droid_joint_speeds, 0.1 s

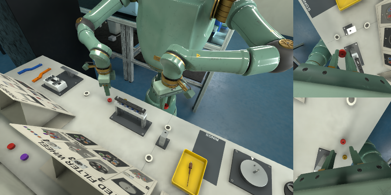R joints 54 33 -70 102 97 -114 -25, 408 -146 95, -1 0 -100, -82 -58 1, 45. L joints 84 41 -93 109 112 -101 154, 416 169 184, 0 0 -100, 81 -59 0, 21. Torso joints 484. Base. Camera 809 280 642, -61 -31 -73, -50 87 5

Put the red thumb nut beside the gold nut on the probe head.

[-0.26, 0.00, 0.07, -0.16, -0.34, 0.26, -0.50, 0.56, 0.16, -0.73, -0.09, -0.63, 0.18, -0.02, 0.61, 1.00, 0.000, 0.000, 0.000, 0.00]
